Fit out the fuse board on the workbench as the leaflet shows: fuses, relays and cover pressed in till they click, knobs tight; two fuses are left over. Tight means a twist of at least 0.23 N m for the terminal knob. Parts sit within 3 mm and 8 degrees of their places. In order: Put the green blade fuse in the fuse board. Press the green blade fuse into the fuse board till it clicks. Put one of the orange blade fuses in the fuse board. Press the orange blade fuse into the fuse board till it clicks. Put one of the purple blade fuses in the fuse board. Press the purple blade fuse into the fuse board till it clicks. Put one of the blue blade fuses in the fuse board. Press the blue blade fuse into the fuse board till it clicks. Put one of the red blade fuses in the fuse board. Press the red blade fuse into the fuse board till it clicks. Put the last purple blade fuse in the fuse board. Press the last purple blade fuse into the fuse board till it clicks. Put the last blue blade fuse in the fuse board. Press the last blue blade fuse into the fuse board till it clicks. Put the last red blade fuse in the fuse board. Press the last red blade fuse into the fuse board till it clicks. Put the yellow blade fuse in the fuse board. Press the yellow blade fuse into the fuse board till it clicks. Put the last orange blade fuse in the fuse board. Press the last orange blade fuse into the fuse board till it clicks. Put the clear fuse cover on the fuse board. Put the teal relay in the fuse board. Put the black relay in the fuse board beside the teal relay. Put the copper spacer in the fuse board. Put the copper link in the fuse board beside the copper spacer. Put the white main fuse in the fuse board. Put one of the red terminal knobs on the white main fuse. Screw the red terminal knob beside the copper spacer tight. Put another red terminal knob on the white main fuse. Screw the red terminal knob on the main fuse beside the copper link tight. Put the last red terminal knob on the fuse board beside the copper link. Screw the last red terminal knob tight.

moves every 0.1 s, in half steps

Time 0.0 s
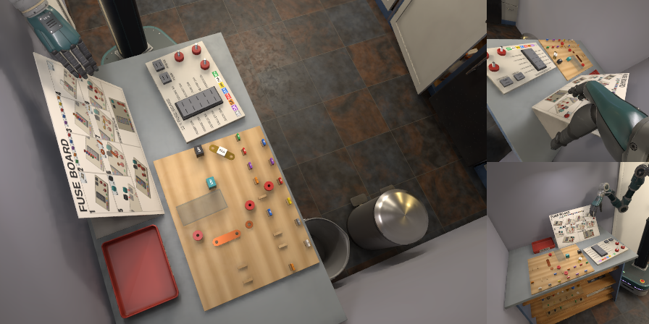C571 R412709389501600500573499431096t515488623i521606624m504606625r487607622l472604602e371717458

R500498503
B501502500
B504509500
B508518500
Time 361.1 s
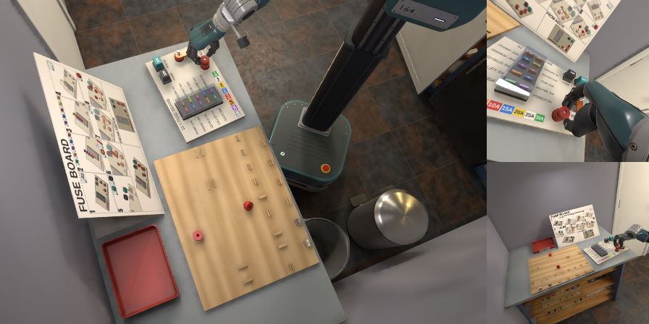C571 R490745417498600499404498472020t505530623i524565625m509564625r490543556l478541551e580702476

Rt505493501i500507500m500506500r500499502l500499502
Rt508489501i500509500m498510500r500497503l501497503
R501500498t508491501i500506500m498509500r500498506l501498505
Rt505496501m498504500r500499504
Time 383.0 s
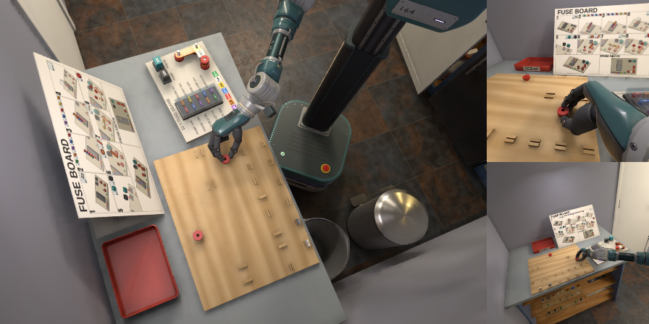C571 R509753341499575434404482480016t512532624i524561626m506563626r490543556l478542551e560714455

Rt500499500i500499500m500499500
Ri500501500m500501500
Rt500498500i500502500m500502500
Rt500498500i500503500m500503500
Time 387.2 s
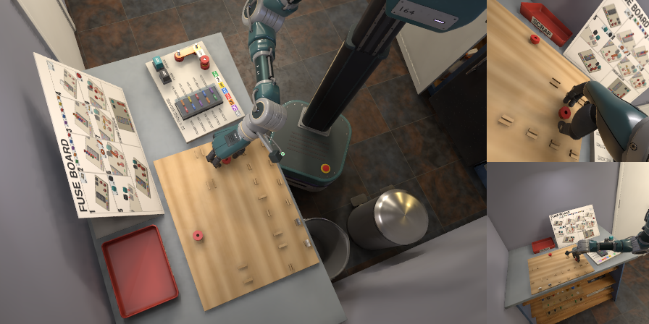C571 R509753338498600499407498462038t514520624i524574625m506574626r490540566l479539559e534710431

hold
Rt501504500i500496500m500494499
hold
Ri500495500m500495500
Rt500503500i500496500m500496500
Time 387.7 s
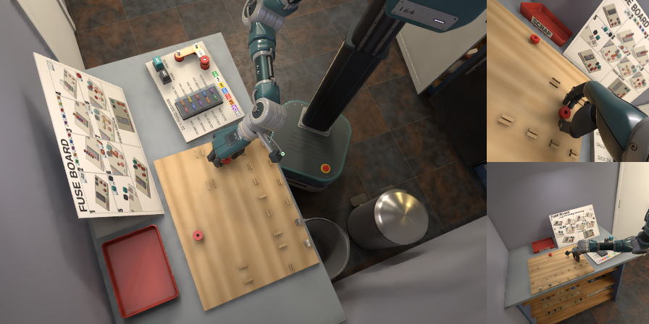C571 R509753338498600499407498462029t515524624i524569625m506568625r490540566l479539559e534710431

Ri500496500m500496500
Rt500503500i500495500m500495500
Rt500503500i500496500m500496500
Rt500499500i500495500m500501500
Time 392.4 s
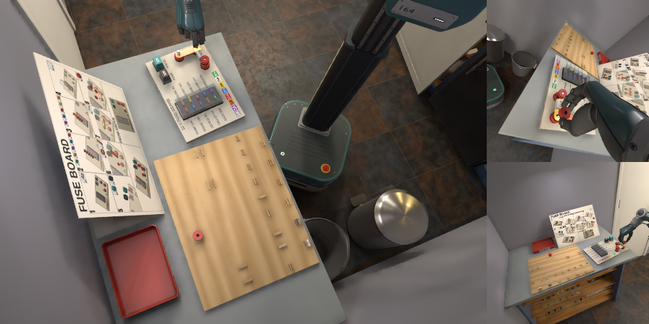C571 R483738430499600497518497402020t515528624i524562625m505562625r490543556l478542551e551685486

hold
hold
hold
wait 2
R501500498501500498500
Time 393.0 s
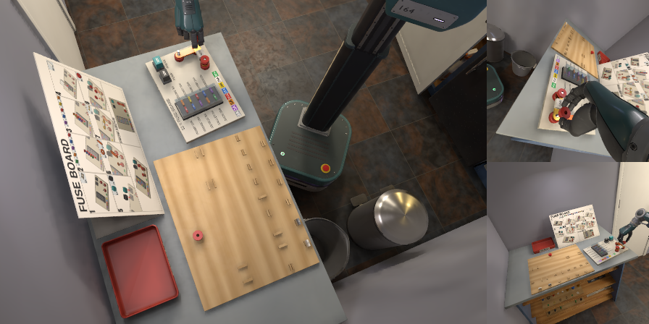C571 R483739430499600497518497402020t515528624i524562625m505562625r490543556l478542551e550686486

R503502499502502497500
R503504499504512497500
R504504497503524499500
R504504497500532500500
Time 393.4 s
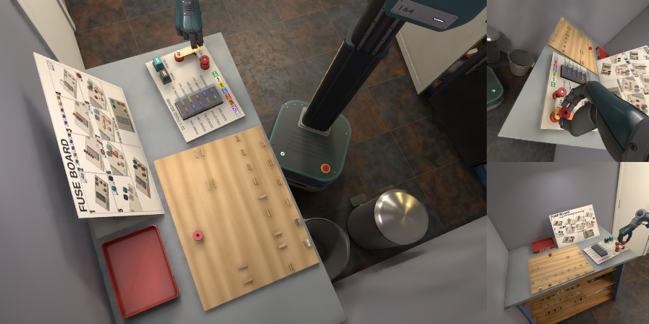C571 R483739430501600499510499400020t515528624i524562625m505562625r490543556l478542551e552686486

R502504497499534502500
R502502497499522502500
hold
R501500498
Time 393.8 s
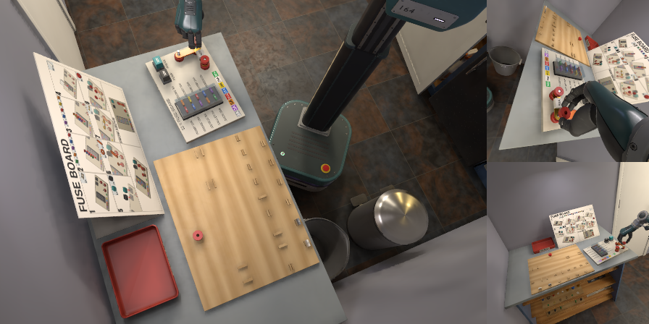C571 R483740430500600498494498400020t515528624i524562625m505562625r490543556l478542551e557688486

hold
R501500498500502500500
R502504497502516501500
R502508497502530501500
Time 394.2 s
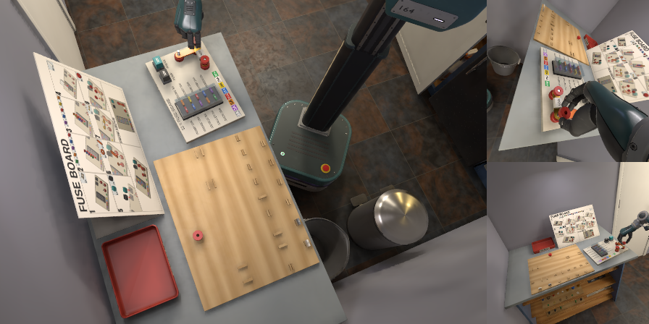C571 R483740430500600498489498401020t515528624i524562625m505562625r490543556l478542551e558689486

R504510497500536500500
R504510497500538500500
R502506497502538501500
R502504497502544501500
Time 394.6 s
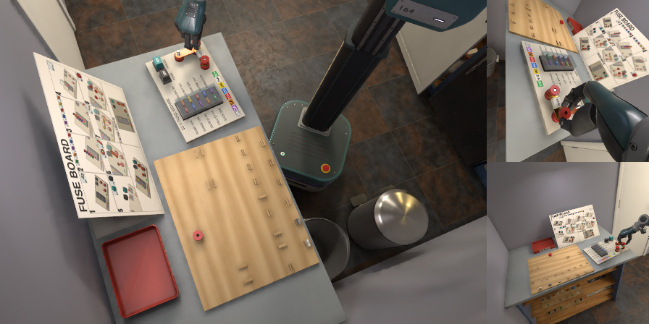C571 R483742430499600498463498407020t515528624i524562625m505563625r490543556l478542551e565691486

R502502497503568499500
R502502497503594499500
R502500497502606501500e572572428
R500498496501610503500
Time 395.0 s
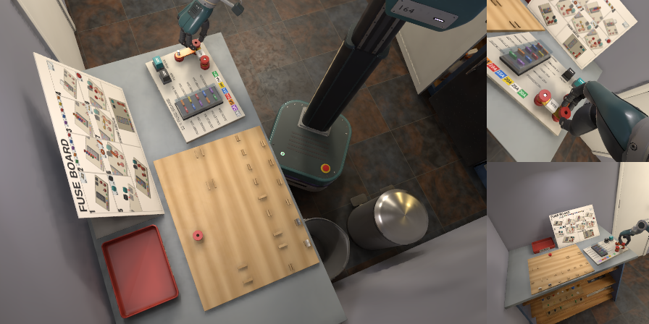C571 R483743430499600499417499445020t514528624i524562625m505563625r490543556l478542551e578701478

R500496496502610501500
R499496497502610501500
R499496497503612499500e496562372
R499496497504612500500e473546377
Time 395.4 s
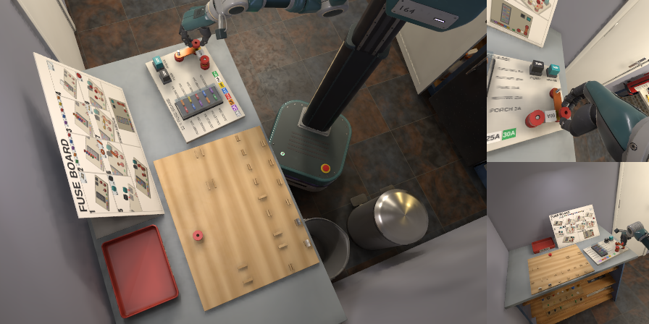C571 R483744430499600499402499521020t513528624i524562625m505563626r490543556l478542551e585717451

R498496499504610500500
R498494499503610499500
R498494499503610499500e431514374
R498494499503602499500e428502379
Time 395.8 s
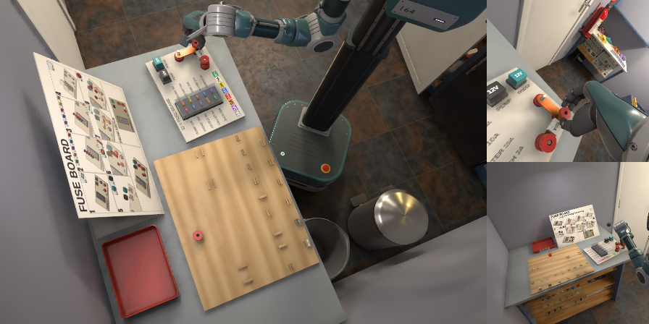C571 R483744430499600501447499585020t513528624i524562625m505563626r490543556l478542551e576722424

R499494497503566499500t504514497m501492497
hold
R501494498500504500500
hold
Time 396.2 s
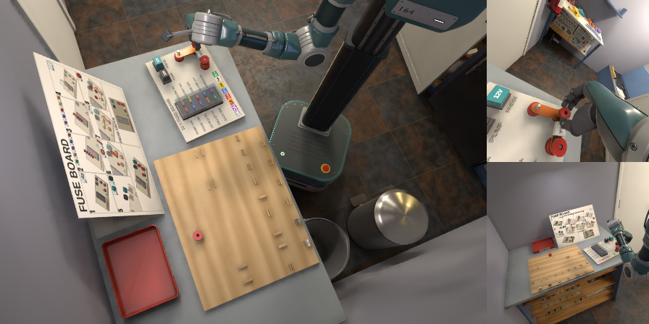C571 R483744431500600502474498596020t513528624i524562625m507564626r490543556l478542551e570722414

R499494497500500500500t503510497i499496499m499493497
R502494497500502500500t501504499i499498499m500498499
R503494495500504500500t500499500i500501500m500501500
R505496496500506500500t500498500m500501500
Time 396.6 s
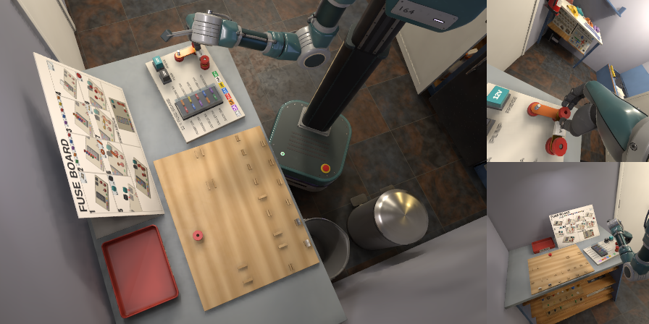C571 R483744430499600502475498597023t513528624i524564625m507566626r490543556l478542551e570722414

R504496497500500500500t500497500i500501500m500501500
R503498499498460499500t500497500i500501499m500501499
R503498499498416499500t500495500i499505499m500505499r500499501l500499501e550504590
R503498502500398500500t501494500i499508500m500507499r500500503e553496642
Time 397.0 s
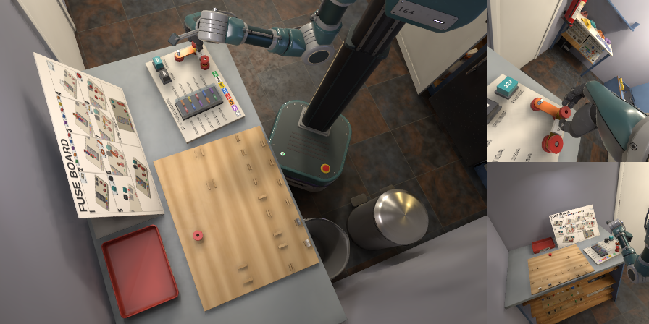C571 R483743429499600502450498586030t513524624i524567625m506570626r490543556l478541551e575722421

R505498503500398500500t501496500i499507500m500506499r500499504l501498505
R503500504498396499500i500503500m500502499r500499503l501499504e536468644
R502500501498392499500t501500500m500499500r500497504l501498504
R502498501497388501500r500498504l500500504
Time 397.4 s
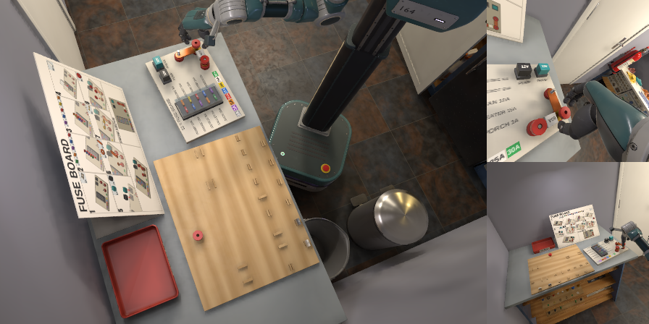C571 R483743430499600502404499528039t514520624i524573625m506575625r490541561l479539556e583716452

R502498501496388500500
R502498501496394500500r500500502l501500502
R502498501497400498500r500500502l501500501e451406617
R502498501498400499500e438410591
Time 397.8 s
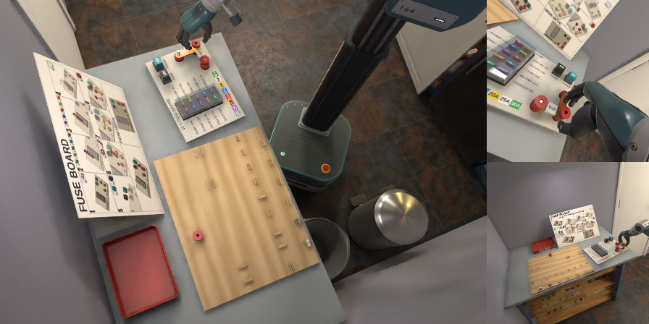C571 R484743430499600500412500453038t515520624i524573625m506574625r490540565l479539559e578699480

R500498500497398501500
R500498500496396500500e414438539
R498498499497392498500e417490493
R497496498497388498500e409504474
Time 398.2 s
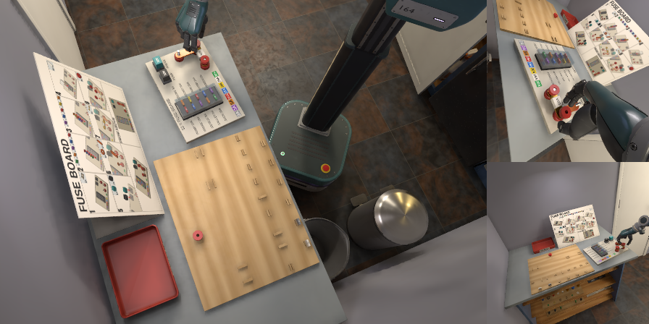C571 R484743430500600500467500405038t515520624i524573625m506574625r490540566l479539559e562687489

R497494496496388500500
R498496499498388499500
R498496499498390499500
R498496499499390497500
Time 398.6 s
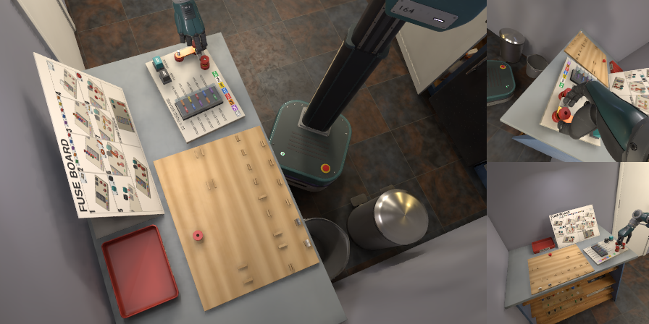C571 R483742430500600499546499411038t515520624i524573625m506574625r490540566l479539559e542682484

R498496499499390497500
R497496498499388497500e400448453
R498496499499388497500
R498496499501410498500
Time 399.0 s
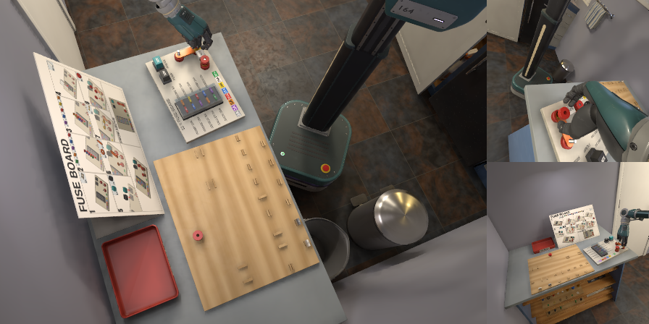C571 R483743429502600499596498472038t515520624i524573625m506574625r490540566l479539559e522673475

R500498500500454500500
R503498499500486500500
hold
hold
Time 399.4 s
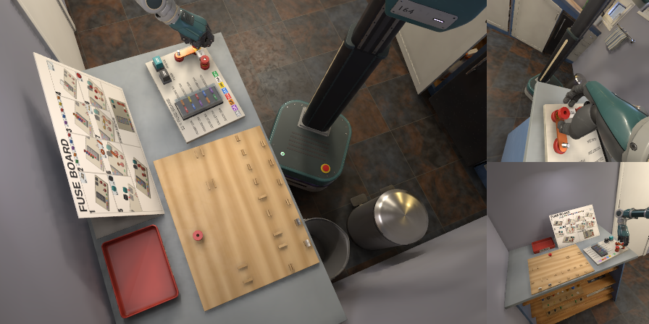C571 R483742429502600500600498493038t515520624i524573625m506574625r490540566l479539559e519671473

hold
R501500498
R503500499500502500500t500504501i500496501m500495500
R503500499500506500500t500510501i500490501m500489500
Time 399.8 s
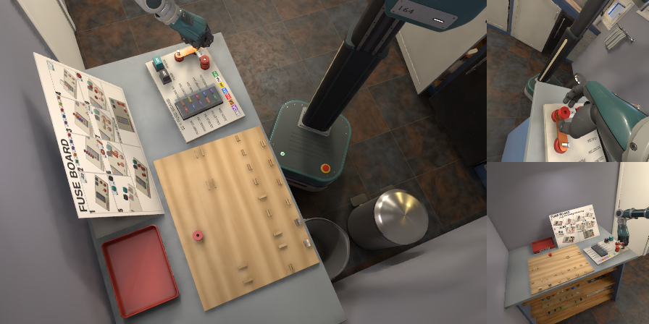C571 R483743429502600500600498491034t515522625i524571626m506571626r490540566l479539559e519671473

R504500497500508500500t500508500i500492500m500492500
R504500497500510500500t500507498i499496499m500496499
R503500499502510501500t501510497i499496498m500495498r500501498l500500498
R503500499502510501500t501513496i499495498m500494497r500500497
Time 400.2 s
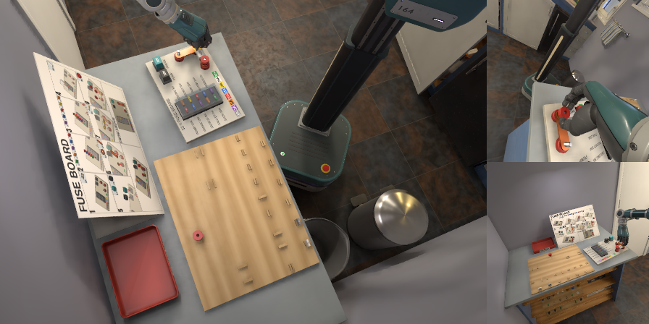C571 R483743429502600500599498484022t515529624i523565625m507565625r490540564l479539558e520672473

R503498499500510500500r500500497l501500497
R503498499500510500500r500500497
R504498500500526500500t501512497m499494498r500500497l501501498e511504509
R504498500501562503500r500500497l500500498
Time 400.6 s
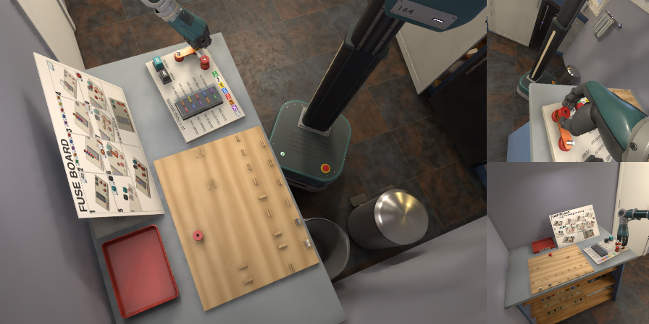C571 R483743429502600500595498469021t514529624i523564625m506565625r490540561l479540555e522673474

R505498498501592503500t502513497i499495499l500500498
R505498498502604501500r500501497l500500498
R505498498500606500500l500501498e581532539
R504498497502606501500
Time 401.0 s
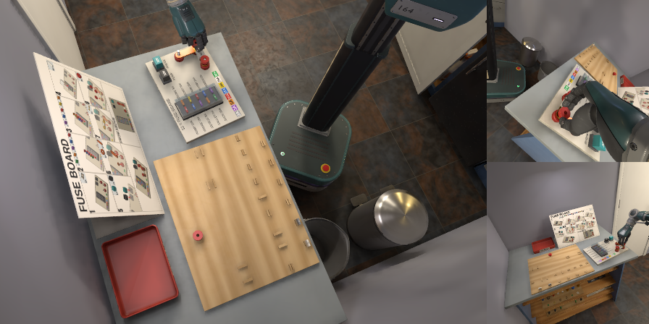C571 R483743430502600499548498412021t514529624i523564625m506564625r490541558l478540553e537680483

R504498497501604503500e604550519
R505500496501604503500t502514496m500494498r500501499l500501499
R503500495502606501500e603546500
R503500495502606501500
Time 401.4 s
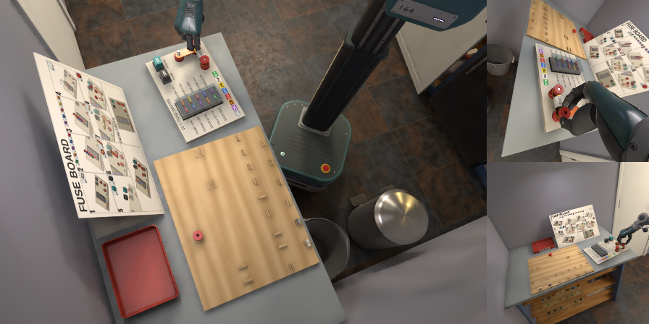C571 R483743430501600499473499404020t514529624i523564625m506565625r490542557l478541552e559689486

R503500495501604503500r499501499l500501499
R502500497501598503500
R500500496502594501500
R501500494503598502500
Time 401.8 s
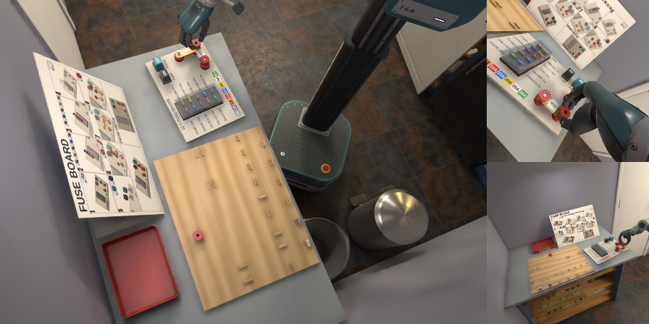C571 R483743430499600498417499444020t514530624i523565625m506565625r489542556l478542551e576697481

R501500494503604502500
R500500496502606501500
R498500495502606501500
R500500496504608500500e493564361
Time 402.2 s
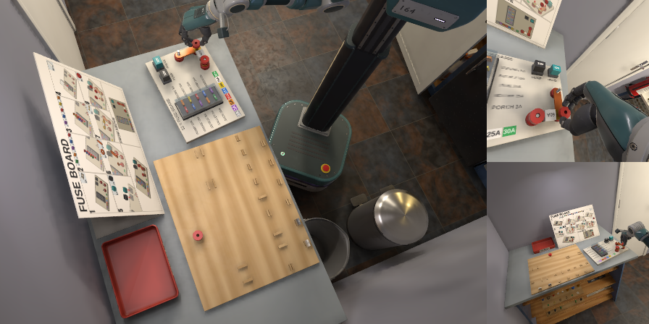C571 R484743430498600499401498517020t514530624i523565625m506565625r489542556l478542551e585714457

R500500496504608497500e467544390
R499500497503606499500e451530404
R501498498504606500500t503512497m500492497r500501500
R501498498504606500500
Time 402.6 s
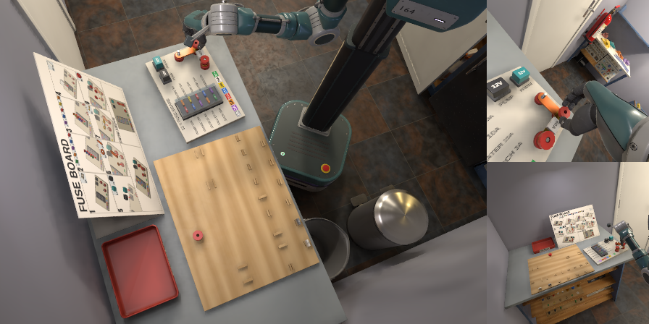C571 R483744430498600501441499581020t515529624i523565625m506565625r490543556l478542551e578722434

R499498497503596499500
R502498497501558498500
R502498497501522498500
hold
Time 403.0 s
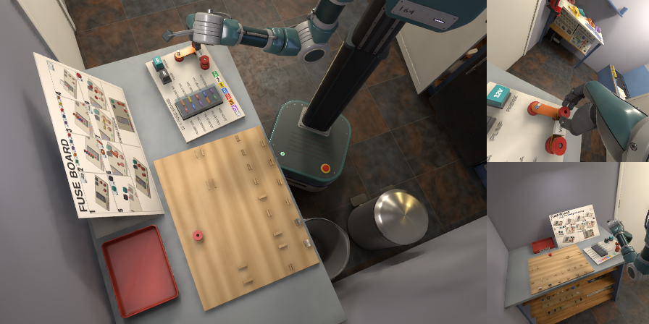C571 R483744430499600501474498597020t515530624i523565625m506565625r490543556l478542551e570722419

hold
R501498498501502498500t501508498i500496499m500495498
R501498498501506498500t500502500i500499500m500498500
R503498499500506500500t500499500i500501500m500501500
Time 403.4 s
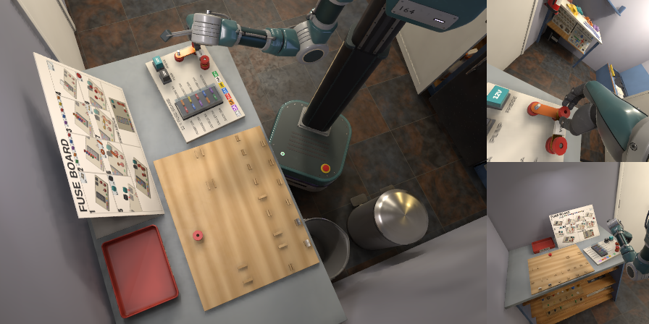C571 R483744430500600502476498597022t515529624i524566625m506566626r490543556l478542551e569722418

R503500499500498500500t500499500m500501500
R503500499500460500500t500498500i500502500m500502500
R502498501500418500500t500497500i500502500m500502500
R503498502497394501500t500493500i500506500m500505499r500499502l500499501
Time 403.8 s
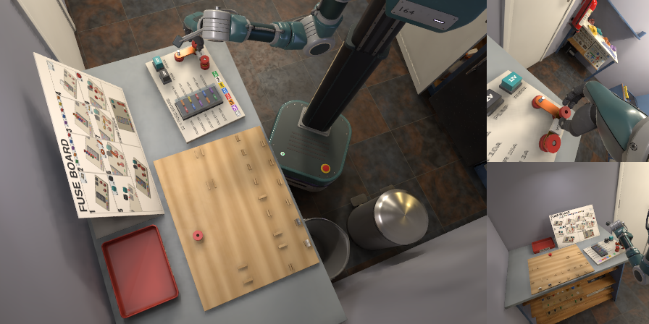C571 R483744430500600502442498581028t514526624i524568625m506569626r490543556l478542551e574722425

R503498502497390501500m500505499r500498503l500499502e556482630
R503498502499390502500t501495500r501497504l501498505
R502496501499388502500m500501500r500499506l501499503
R502496501497388501500t500499500r500500504l501498504
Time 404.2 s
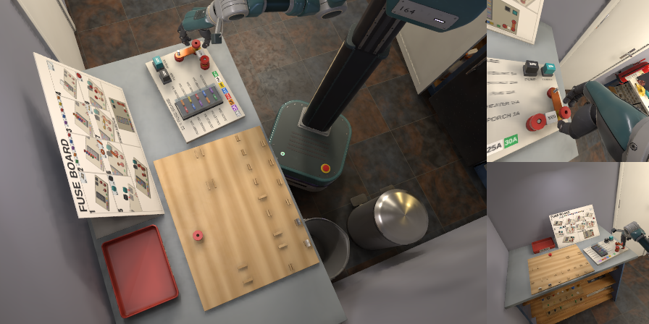C571 R483743430499600501401498514038t515521624i524573625m506574625r490540562l478540555e584716453

R502496501498388499500r500500502l501498503
R502498501497390498500r500500502l501499503
R502498501496390500500r500500502
R502498501496392500500r500500502e419384604
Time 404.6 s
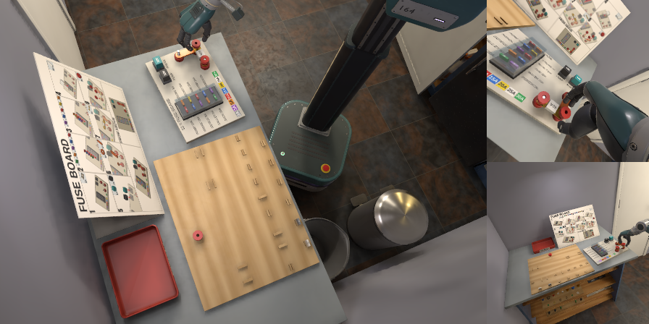C571 R484743430499600500421499439038t515520624i524573625m506573625r490541565l479539559e576696483

R500498500496394500500l500500501e411406565
R498498499496394500500r500500501e412450522
R497496496497394501500e423508478
R497494496498392499500e417522460
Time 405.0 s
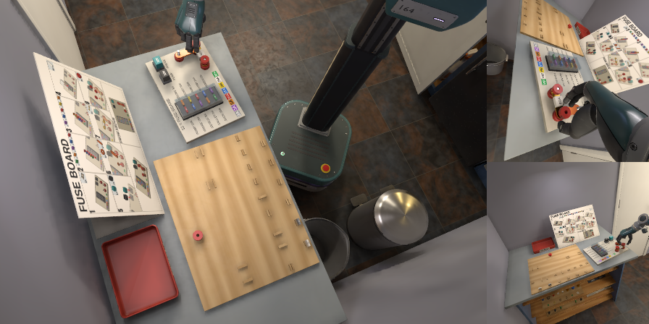C571 R483743430499600499485499401038t515520624i524573625m506573625r490540566l479539559e560685489

R500496496497390498500
R498496499497388498500
R498498499498388499500
R498498499501390498500
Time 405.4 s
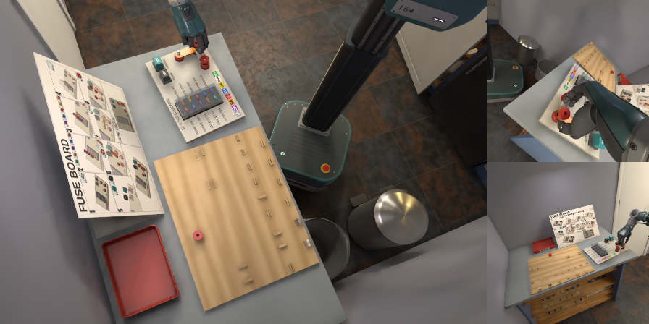C571 R483743429500600498561498421038t515520624i524573625m506573625r490541566l479539559e540682483

R498498499501390498500e396454456
R499496497499390497500
R499496497499392497500e419454452
R500498500501426498500
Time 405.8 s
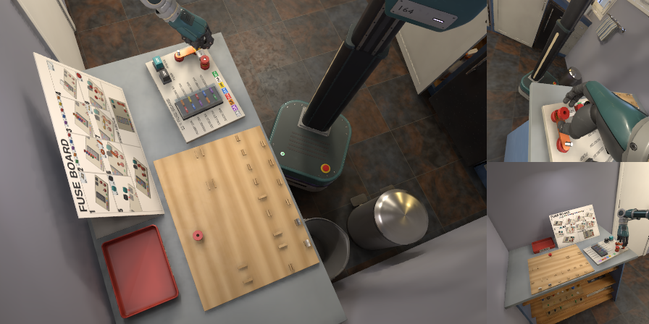C571 R483743429502600499599498486038t515520624i524573625m506573625r490541566l479539559e521673474

R500500500
R502500501500494500500
hold
R503500499
hold
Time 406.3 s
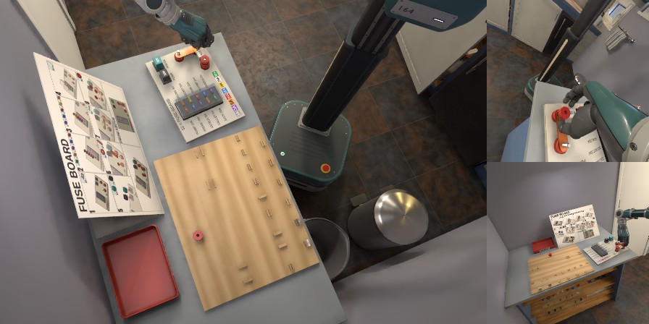C571 R483743429502600500600498493038t515520624i524573625m506573625r490541566l479539559e519671472

Rt500502500i500498500m500499500
R503500499500504500500t500507500i500493500m500494500
R502500501500508500500t500511500i500489500m500489500
R502500501500510500500t500504500i500498500m500499500
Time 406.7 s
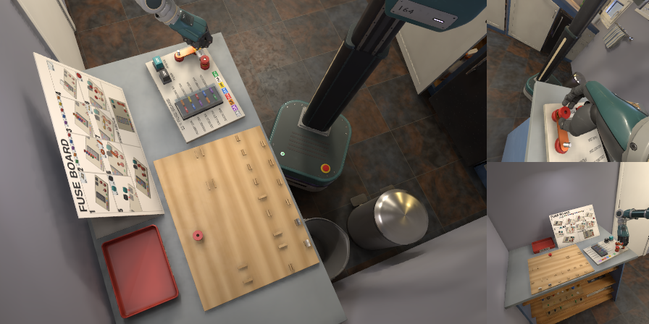C571 R483743429502600500599498489023t515528625i524565626m506566625r490541566l479539559e519672473

R503498499502510501500i500499500m501500500
R503498499502510501500t501503499i499497499m500498499
R503498499500510500500t501509498i499494499m500494499r500500498l500501498
R503500499500510500500t501514496i499492498m499492498r500500497l501500497
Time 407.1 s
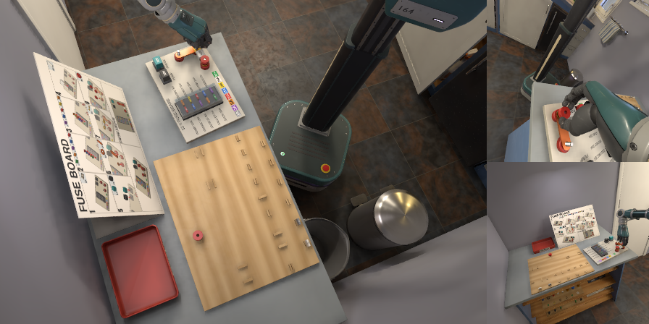C571 R483743429502600500598498482022t515528624i523564625m506566625r490541565l479539558e520672473

R503500499500512500500t501514496r500500497l501500497
R503498499500540500500i499493498m500494498r500500497l501501497
R503498499501576503500r500500497l501500497e545522530
R505498498501598503500r500500497l500500498
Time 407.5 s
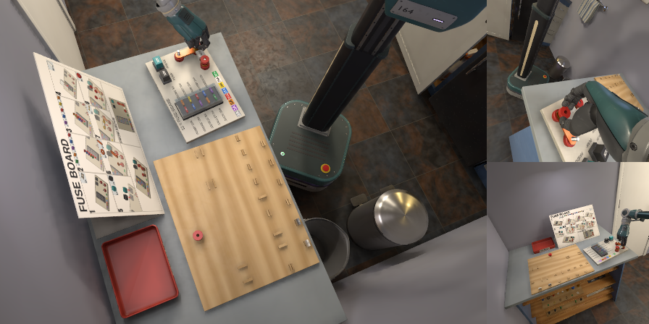C571 R483743429502600499584498446020t514529624i524564625m506565625r490540561l479539554e526675477

R505498498502604501500r500500497l500500498
R504498497502606501500
R504498497502604501500t503513496r500501497l500501498
R504498497501604503500e605548517
